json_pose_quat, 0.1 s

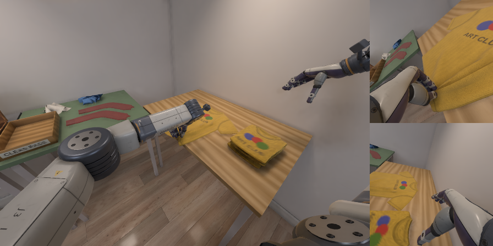R 434 -657 261, 14 31 -94, 98 -14 10, 96, tips 15 -12 123, 21 106 124, 4 106 125, -13 107 122, -28 104 102. L 603 -184 35, 0 -1 -100, -95 -30 0, 0, tips 15 -37 125, 22 -52 126, 5 -52 125, -13 -47 122, -28 -49 109. Base. Head -21 36. Camera 132 -31 463, 76 -29 -58, -35 -94 0
{"right": {"position": [0.434, -0.657, 0.261], "rotation": [0.070, -0.739, -0.651, -0.158], "gripper": 0.096, "thumb": [0.015, -0.012, 0.123], "index": [0.021, 0.106, 0.124], "middle": [0.004, 0.106, 0.125], "ring": [-0.013, 0.107, 0.122], "little": [-0.028, 0.104, 0.102]}, "left": {"position": [0.603, -0.184, 0.035], "rotation": [0.001, 0.807, -0.591, 0.003], "gripper": 0.000, "thumb": [0.015, -0.037, 0.125], "index": [0.022, -0.052, 0.126], "middle": [0.005, -0.052, 0.125], "ring": [-0.013, -0.047, 0.122], "little": [-0.028, -0.049, 0.109]}, "base": [0.000, 0.000, 0.000], "head": [-0.359, 0.621]}

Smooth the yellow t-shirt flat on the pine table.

{"right": {"position": [0.483, -0.660, 0.196], "rotation": [0.091, -0.724, -0.664, -0.161]}, "left": {"thumb": [0.020, -0.076, 0.104], "index": [0.018, -0.029, 0.115], "middle": [0.005, -0.041, 0.120], "ring": [-0.012, -0.047, 0.121], "little": [-0.028, -0.050, 0.109]}}
